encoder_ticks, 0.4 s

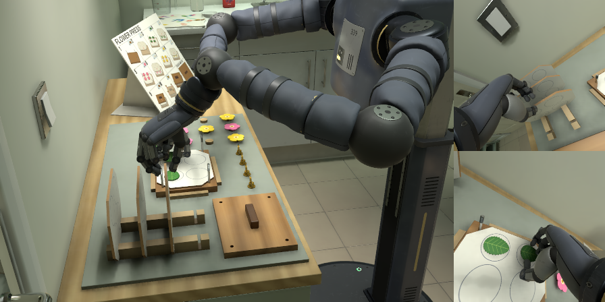R joints 80 20 -101 95 42 -82 101, 573 -42 43, 1 0 -100, 96 -28 0, 21, tips 17 21 107, 17 71 108, 6 43 69, -10 41 61, -21 40 55. L joints 75 55 -69 106 57 -75 49, 591 253 182, 0 0 -100, -100 2 0, 15, tips 15 -32 125, 24 -61 125, 7 -62 126, -10 -40 66, -22 -39 60. Torso joints 706. Base. Camera 594 1087 635, -13 -88 -46, -99 17 -3
2963,2273,902,3129,2524,1120,3193,21,17,21,107,17,71,108,6,43,69,-10,41,61,-21,40,55,2902,2674,1265,3250,2693,1191,2600,15,15,-32,125,24,-61,125,7,-62,126,-10,-40,66,-22,-39,60,706,0,0,2048

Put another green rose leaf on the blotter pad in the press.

2948,2268,898,3114,2516,1132,3192,17,17,23,106,17,67,107,6,43,69,-11,41,61,-21,40,55,2902,2674,1265,3250,2693,1191,2600,15,16,-32,125,24,-61,125,6,-62,126,-10,-40,65,-21,-39,60,706,0,0,2048
